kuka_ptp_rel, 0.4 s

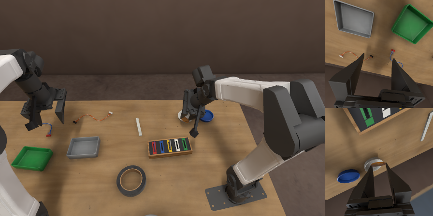R joints 8 -6 128 28 81 24, 368 -213 60, 47 22 -86, 16 93 33, 35. L joints 1 19 81 74 90 -3, 398 296 127, 11 -1 -99, 7 100 0, 75. Camera -82 -16 645, 66 -14 -74, -21 -98 0

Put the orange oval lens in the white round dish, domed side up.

R: PTP_REL {A1 0.59, A2 -0.13, A3 2.73, A4 -8.59, A5 0.46, A6 -13.43}
R: GRIP(34.2)
